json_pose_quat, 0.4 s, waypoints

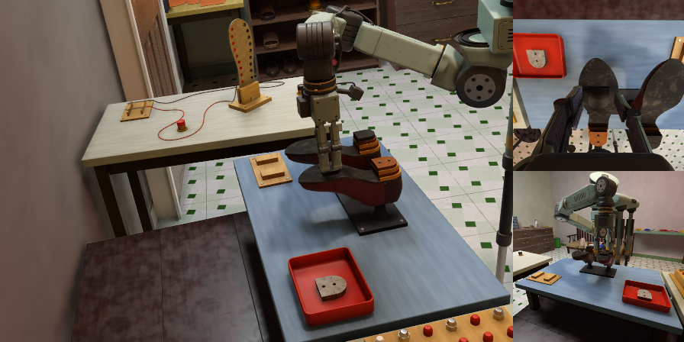R 581 307 191, 0 0 -100, 33 -94 0, 53. Base. Camera 474 1364 757, 21 -85 -48, -98 -16 -13
{"arm": {"position": [0.581, 0.307, 0.191], "rotation": [0.001, -0.986, -0.167, 0.000], "gripper": 0.053}, "base": [0.000, 0.000, 0.000]}

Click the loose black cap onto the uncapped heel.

{"arm": {"position": [0.582, 0.307, 0.175]}}
